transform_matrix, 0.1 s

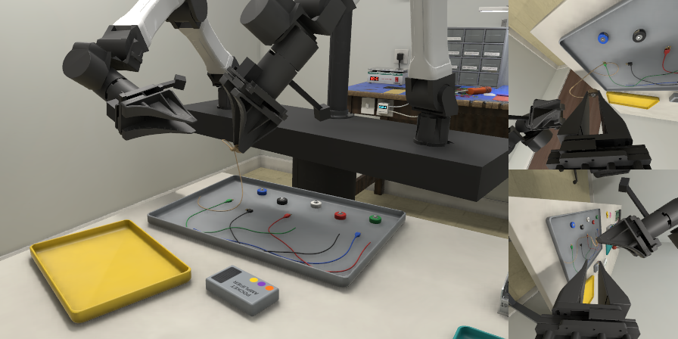R 470 36 124, -10 91 -40, 14 41 90, 20. L 443 140 101, 51 -41 -76, 30 91 -29, 17. Camera 959 662 294, -69 -66 -31, -69 72 -1
right matrix: -0.986 0.136 -0.096 0.470 -0.033 0.406 0.913 0.036 0.163 0.904 -0.395 0.124; gripper: 0.020
left matrix: -0.808 0.301 0.507 0.443 0.079 0.908 -0.412 0.140 -0.584 -0.292 -0.757 0.101; gripper: 0.017

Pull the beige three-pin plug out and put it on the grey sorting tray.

right matrix: -0.985 0.142 -0.100 0.466 -0.033 0.414 0.910 0.042 0.171 0.899 -0.403 0.123
left matrix: -0.776 0.427 0.463 0.442 0.175 0.852 -0.494 0.143 -0.606 -0.302 -0.736 0.103; gripper: 0.007
